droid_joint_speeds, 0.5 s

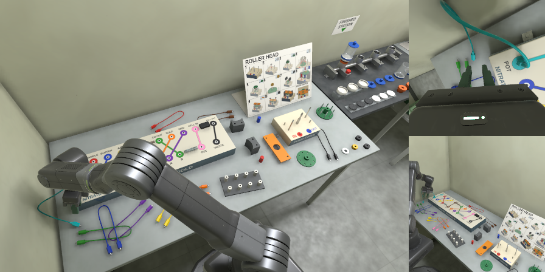R joints -35 58 58 21 60 -33, 588 382 95, -11 31 -95, 83 -49 -26, 24. Torso joints 485. Base. Camera 58 265 1009, 45 -40 -80, -61 -79 5

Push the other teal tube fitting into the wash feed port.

[-0.06, 0.10, -0.12, -0.03, 0.10, 0.18, 0.78, 0.000, 0.000, 0.000, 0.000]
